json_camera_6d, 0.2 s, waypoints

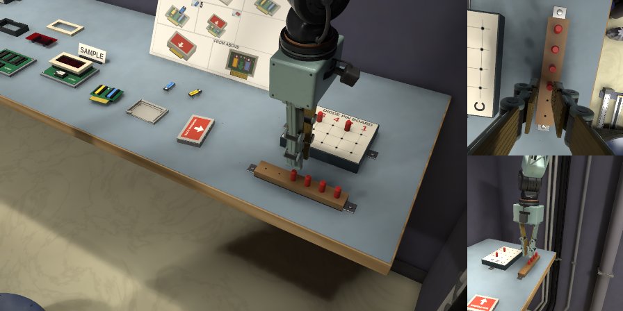R 129 -5 833, 4 71 71, -51 62 -59, 22. Camera 1514, -3 -71 -70
{"arm": {"position": [0.129, -0.005, 0.833], "rotation": [0.858, 0.336, -0.388, -0.512, 0.624, -0.590], "gripper": 0.022}}

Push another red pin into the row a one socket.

{"arm": {"position": [0.125, 0.018, 0.848], "rotation": [0.858, 0.344, -0.381, -0.512, 0.611, -0.603], "gripper": 0.022}}
